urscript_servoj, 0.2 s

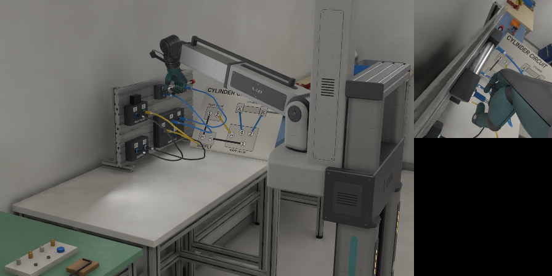R joints 17 102 239 -16 -94 78, 751 -245 278, 13 33 -93, -8 -94 -34, 10, tips 17 27 104, 18 69 105, 6 36 87, -9 32 79, -18 32 70. Torso joints 697. Base. Camera -571 1953 809, 44 -85 -27, -89 -46 0
servoj([0.2977, 1.7882, 0.239, -0.2735, -1.6451, 1.3674])
rq_move(227)
set_thumb([0.017, 0.027, 0.104])
set_index([0.018, 0.069, 0.105])
set_middle([0.006, 0.036, 0.087])
set_ring([-0.009, 0.032, 0.079])
set_little([-0.018, 0.032, 0.070])
set_torso([0.697])
set_base([0.000, 0.000, 0.0000])

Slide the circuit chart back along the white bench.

servoj([0.3082, 1.8123, 0.238, -0.2725, -1.6654, 1.3510])
rq_move(229)
set_index([0.017, 0.068, 0.105])
set_ring([-0.009, 0.032, 0.078])
